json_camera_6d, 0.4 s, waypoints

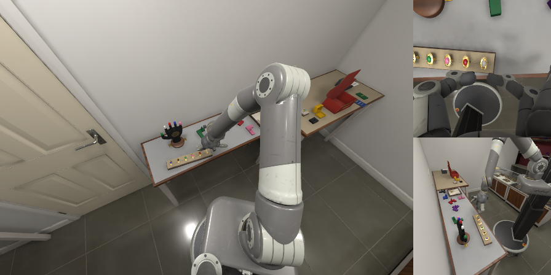R 4 67 986, -15 36 92, 93 -27 25, 19, tips 0 -23 158, 30 124 157, 0 19 160, -30 124 157. Camera 953, 0 -58 -82
{"arm": {"position": [0.004, 0.067, 0.986], "rotation": [-0.340, -0.893, 0.296, 0.929, -0.269, 0.254], "gripper": 0.019, "thumb": [0.000, -0.023, 0.158], "index": [0.030, 0.124, 0.157], "middle": [0.000, 0.019, 0.160], "ring": [-0.030, 0.124, 0.157]}}

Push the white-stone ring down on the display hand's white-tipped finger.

{"arm": {"position": [0.004, 0.074, 1.004], "rotation": [-0.340, -0.893, 0.295, 0.929, -0.269, 0.254], "gripper": 0.019, "thumb": [0.000, -0.023, 0.158], "index": [0.030, 0.124, 0.156], "middle": [0.000, 0.020, 0.160], "ring": [-0.030, 0.124, 0.156]}}
